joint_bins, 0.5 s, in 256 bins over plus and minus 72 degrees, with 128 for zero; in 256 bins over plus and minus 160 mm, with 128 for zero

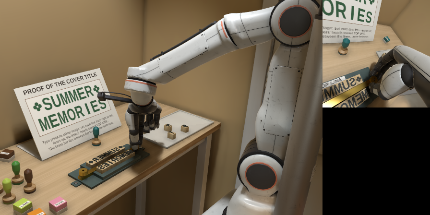R joints -17 -8 132 -61 57 80, 498 16 36, 0 1 -100, 65 -76 -1, 16, tips 21 48 176, 34 86 178, 9 86 177, -14 57 92, -30 56 83. Torso joints 372. Base. Camera -209 731 571, 60 -71 -37, -75 -66 5

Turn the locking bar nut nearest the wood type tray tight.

128 164 86 133 203 170 0 131 131 128 128 125 127 128 126 127 128 128 123 128 129 124 128 128 128 128
